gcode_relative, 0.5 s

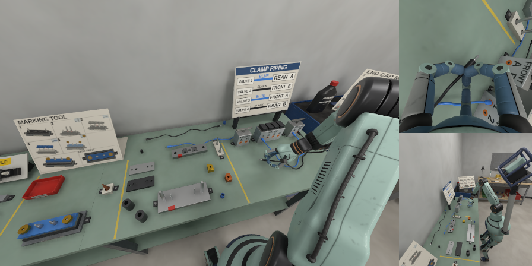R 352 -270 53, 28 48 -83, 95 -6 29, 3, tips 0 -11 132, 5 3 128, -9 7 133. Base. Head -15 45. Camera 49 189 673, 68 -18 -71, -26 -97 0

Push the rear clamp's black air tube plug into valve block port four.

G91 G1 X13.5 Y-63.2 Z23.1 A0.5 B-0.5 C-19.7 S0.0
